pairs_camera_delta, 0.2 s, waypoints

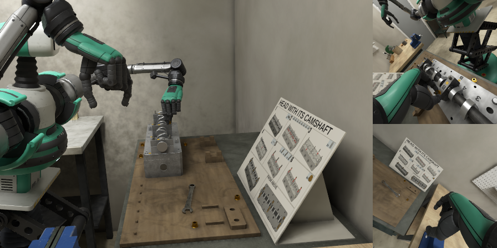R -153 -47 693, 5 97 25, 100 -6 5, 30, tips 15 16 125, 15 78 126, 6 44 74, -10 40 66, -22 39 59. L -67 -14 1355, 3 98 21, 26 -21 94, 2, tips 16 -35 124, 16 -58 125, 7 -45 62, -10 -43 56, -22 -41 51. Base. Camera 1341, -5 -97 -26

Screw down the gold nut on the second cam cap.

R: position x=-1 y=+0 z=+0 grip=+1 thumb thumb_x=+0 thumb_y=+0 thumb_z=+0 middle middle_x=+0 middle_y=+0 middle_z=+0 ring ring_x=+0 ring_y=+0 ring_z=+0 little little_x=+0 little_y=+0 little_z=+0 | L: position x=-1 y=-2 z=-2 rotation rx=-1.3 ry=-29.3 rz=-7.7 grip=+1 thumb thumb_x=+0 thumb_y=+1 thumb_z=+0 index index_x=-1 index_y=-2 index_z=+0 middle middle_x=+0 middle_y=+0 middle_z=+0 ring ring_x=+0 ring_y=+1 ring_z=+0 little little_x=+0 little_y=+0 little_z=+0 | base forward=+0 left=+0 turn_left=+0.0
